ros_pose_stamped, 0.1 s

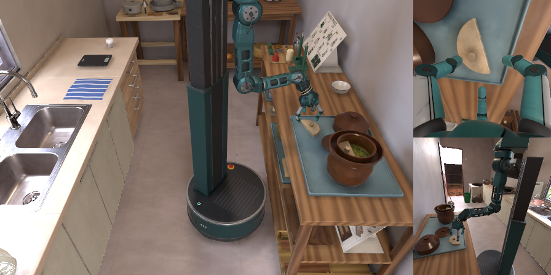R 354 222 79, 7 10 -99, -99 -10 -8, 84, tips 0 -50 152, 44 25 152, -44 25 152. Base. Camera 711 -1179 1127, -44 61 -66, 82 57 -3
pose: {position: {x: 0.3542, y: 0.2215, z: 0.0791}, orientation: {x: -0.741, y: 0.669, z: 0.007, w: 0.059}}
gripper: {position: 0.0845}
thumb: {thumb_x: 0.0000, thumb_y: -0.0503, thumb_z: 0.1522}
index: {index_x: 0.0438, index_y: 0.0253, index_z: 0.1525}
middle: {middle_x: -0.0439, middle_y: 0.0254, middle_z: 0.1524}
base: {forward: 0.0000, left: 0.0000, turn_left: 0.000}

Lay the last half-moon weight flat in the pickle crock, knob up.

pose: {position: {x: 0.3583, y: 0.2214, z: 0.0800}, orientation: {x: -0.741, y: 0.669, z: 0.007, w: 0.059}}
gripper: {position: 0.0849}
thumb: {thumb_x: 0.0000, thumb_y: -0.0505, thumb_z: 0.1522}
index: {index_x: 0.0439, index_y: 0.0257, index_z: 0.1525}
middle: {middle_x: -0.0438, middle_y: 0.0254, middle_z: 0.1523}
